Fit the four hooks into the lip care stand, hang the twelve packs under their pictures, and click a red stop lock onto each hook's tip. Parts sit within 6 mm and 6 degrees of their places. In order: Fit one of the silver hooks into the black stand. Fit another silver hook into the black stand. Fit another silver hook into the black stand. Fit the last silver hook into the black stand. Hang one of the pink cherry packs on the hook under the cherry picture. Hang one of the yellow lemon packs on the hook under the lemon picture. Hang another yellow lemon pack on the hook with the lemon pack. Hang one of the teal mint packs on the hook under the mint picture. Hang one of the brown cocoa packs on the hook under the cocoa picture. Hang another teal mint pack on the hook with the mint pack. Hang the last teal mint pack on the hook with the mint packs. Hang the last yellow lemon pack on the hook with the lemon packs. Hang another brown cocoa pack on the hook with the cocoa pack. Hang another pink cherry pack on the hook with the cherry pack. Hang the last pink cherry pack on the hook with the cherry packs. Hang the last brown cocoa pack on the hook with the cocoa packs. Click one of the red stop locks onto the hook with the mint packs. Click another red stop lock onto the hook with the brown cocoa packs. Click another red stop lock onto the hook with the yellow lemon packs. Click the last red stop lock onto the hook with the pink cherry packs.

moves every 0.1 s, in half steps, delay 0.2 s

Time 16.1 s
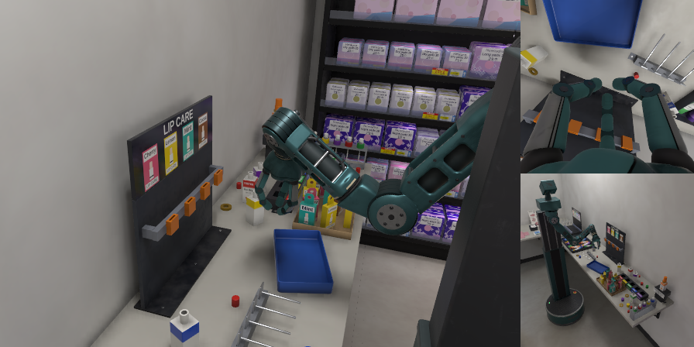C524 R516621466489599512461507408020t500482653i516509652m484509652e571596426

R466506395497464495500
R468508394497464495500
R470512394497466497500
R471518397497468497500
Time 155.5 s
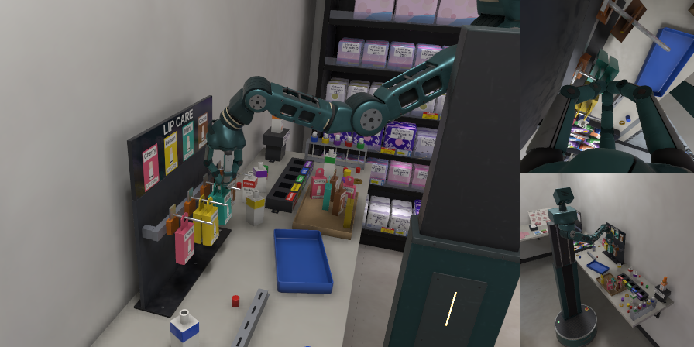C524 R484615488497600501596503471001t500490652i507504650m493504651e567568491

Rt500495501i506503502m494503502
Rt500496501i506503502m494503502
Rt500496502i502501501m498501501
Rt500496501
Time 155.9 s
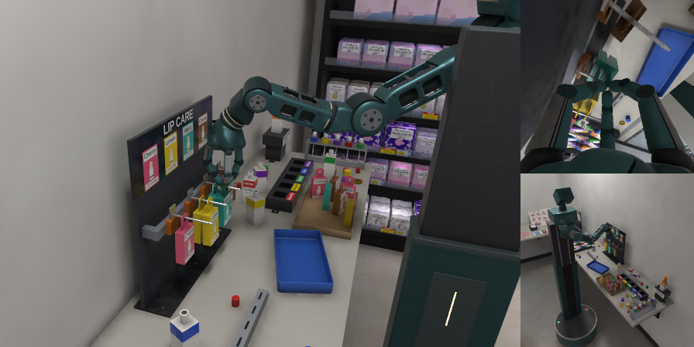C524 R484615488497600501596503471011t500487651i512507652m488507652e567568491

hold
Rt500496502
hold
hold
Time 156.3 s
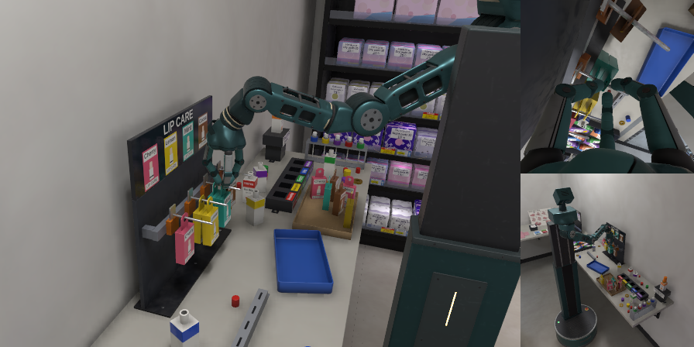C524 R484615488497600501596503471014t500485652i513508653m487508653e567568491

hold
hold
R497496501
R500488500t500497501
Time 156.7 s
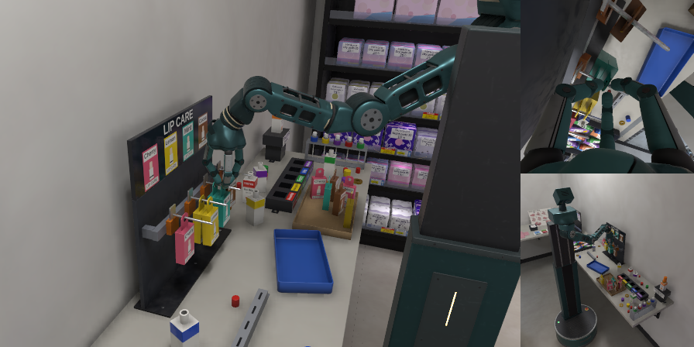C524 R484614488497600501596503471014t500485653i513508653m487508653e567568491

R507478498t500499500
R519472493t500502499
R546474487
R570478482t500499500i502501500m498501500
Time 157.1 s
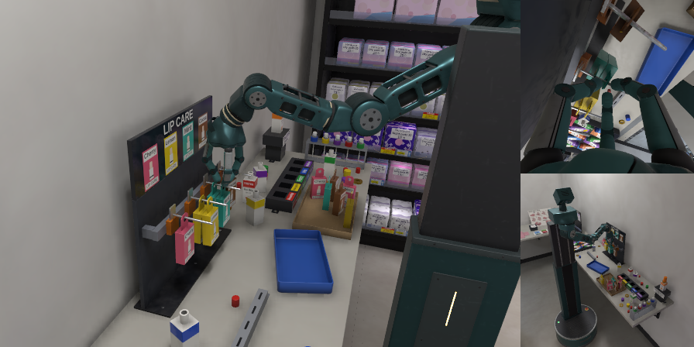C524 R484612488497600501596503471016t500482653i513508653m487508653e567569491

R585486495500504500500t500496500i504502500m496502500
R588490515501510498500
R587494537499514497500
R584498553499518497500
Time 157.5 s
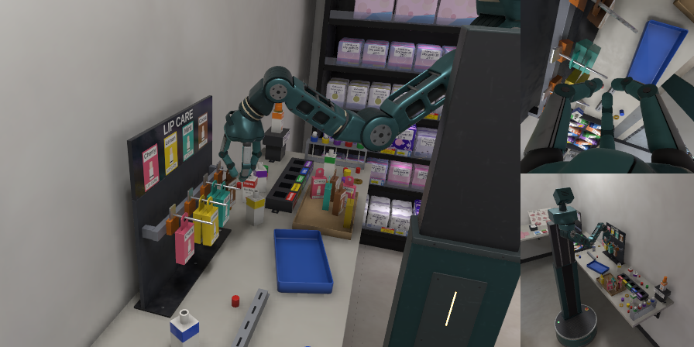C524 R500607486496600501595504469020t500481653i516509653m484509653e578582490

R582504567499522497500
R579506577499524496500
R577508583499526496500
R573508588499528497500
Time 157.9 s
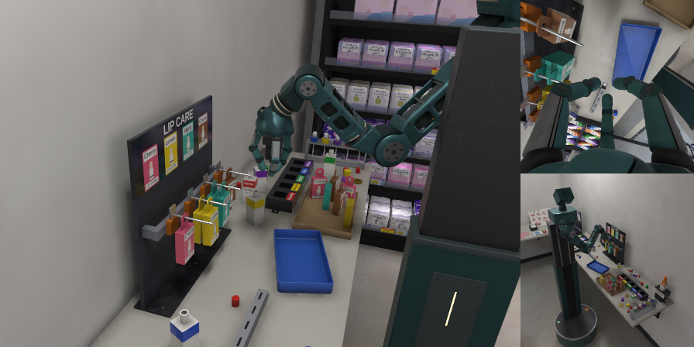C524 R517607497497600500590503457023t500480653i517510653m483510653e588591496

R568512590499530497500
R566514592499532496500
R563516595501532496500
R558516596501532498500
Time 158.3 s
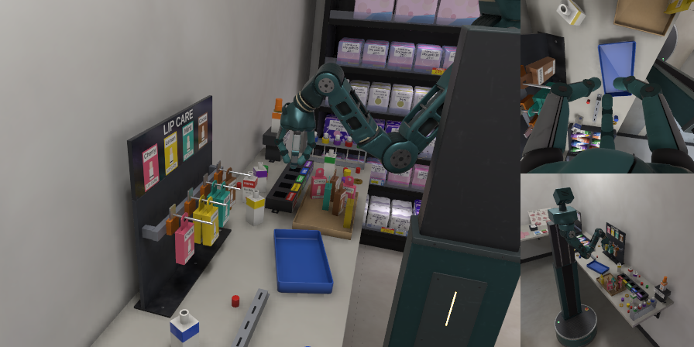C524 R533609516498600499579501439023t500480653i517510653m483510653e597597504

R557520593501532498500
R557522593501530498500
R556524595501530498500
R554526594501530498500
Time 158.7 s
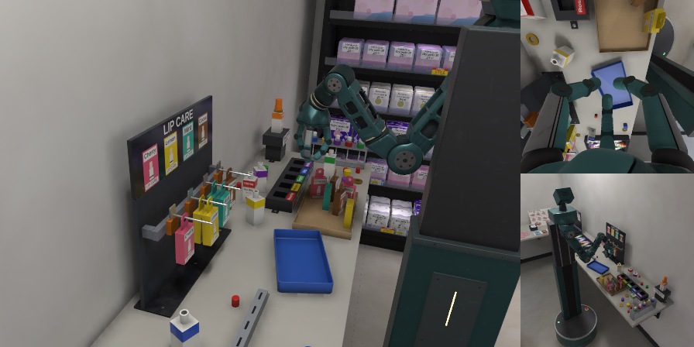C524 R546613536499600499562500422023t500480653i517510653m483510653e605601511

R551530591503528499500
R549534586503526499500
R545538579503522499500
R541540571502520501500
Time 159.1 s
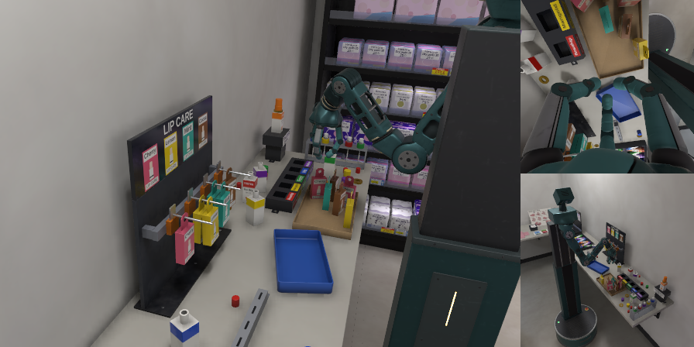C524 R556618554500600499547499412023t500480653i517510653m483510653e610602516

R532542558502516501500
R524546543503512499500
R514550523
R504548508500502500500
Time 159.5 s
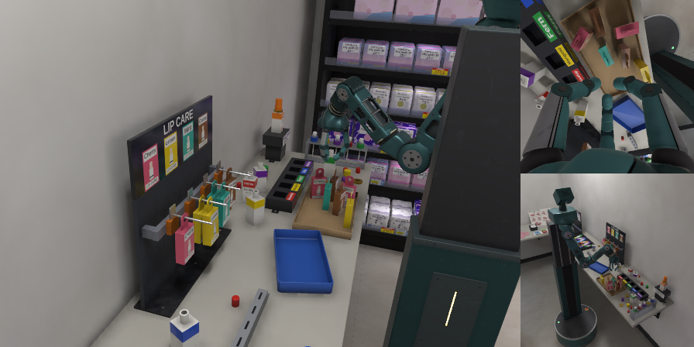C524 R565628570500600500532500405023t500480653i517510653m483510653e617604519

R500538500
R500526500
R500512500502500501500
R500504500
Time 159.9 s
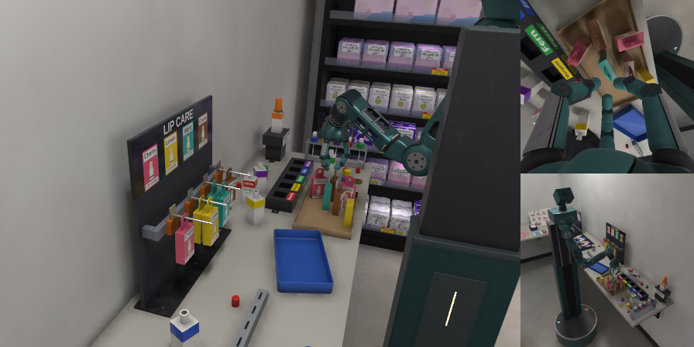C524 R566637572501600499530499405023t500480653i517510653m483510653e619605517

hold
hold
hold
R498514499500502500500
R498530499
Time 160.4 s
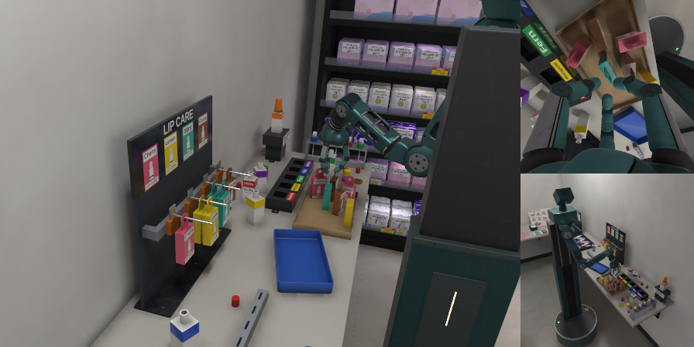C524 R566638572500600500530500405023t500480653i517510653m483510653e619605517

R500534500
R500528500499500502500
R500520500
R500510500
